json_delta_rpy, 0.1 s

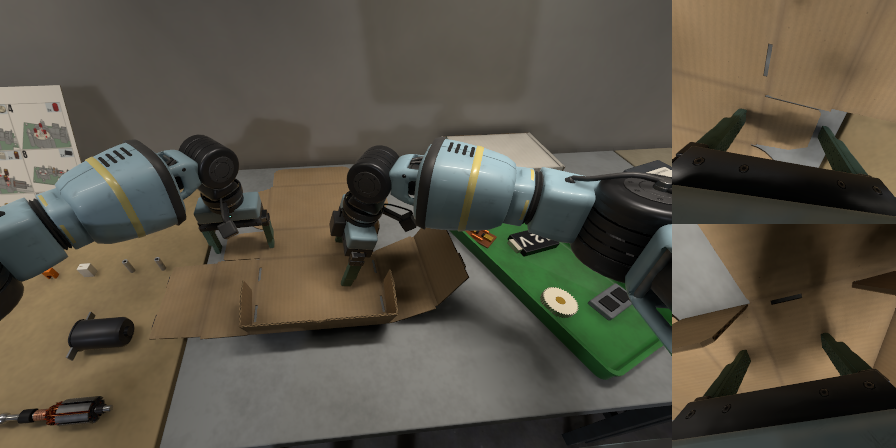R 544 -55 16, 0 21 -98, -100 -1 0, 99. L 599 149 15, 2 -5 -100, -1 100 -5, 101. Base. Head -5 46. Camera 176 -7 498, 69 -6 -72, -9 -100 0

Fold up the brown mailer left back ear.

{"right": {"grip": 0.91}, "left": {"position": {"x": 1.5, "y": -6.1, "z": 0.0}}}
